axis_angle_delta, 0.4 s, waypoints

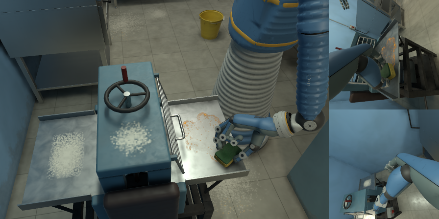R 831 -64 1386, -3 88 -47, 90 -18 -39, 154, tips 26 -17 196, 37 167 199, 7 168 200, -22 168 194. L 441 745 901, 48 23 -84, -54 84 -8, 53, tips 26 -35 198, 42 -113 200, 11 -113 200, -19 -65 104. Camera 777 1251 1753, -10 -66 -74, -99 16 -1

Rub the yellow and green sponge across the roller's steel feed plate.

right position: 0.0 0.1 0.0; rotation: 0.26 -0.40 0.88 0.1
left position: 0.0 -6.1 -1.0; rotation: 0.78 0.12 0.61 0.6; gripper: 3.7; thumb: 0.0 -0.4 -0.1; index: -0.1 0.3 -0.1; middle: 0.0 0.0 -0.1; ring: 0.0 0.0 0.0
